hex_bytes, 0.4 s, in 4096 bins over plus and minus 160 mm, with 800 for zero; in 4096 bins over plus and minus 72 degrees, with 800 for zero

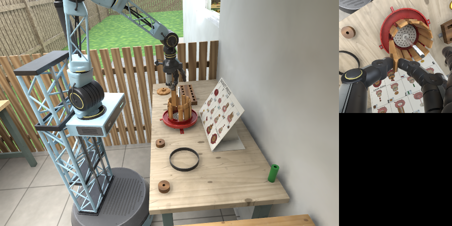R -6 527 1110, 4 100 8, 45 -9 89, 3, tips 0 -15 175, 30 95 176, 0 12 177, -30 94 176. Base. Camera 829, -3 54 84, 100 6 0

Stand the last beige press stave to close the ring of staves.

8047A8C08800800800FFF800800800800800800800800800800800800800800800
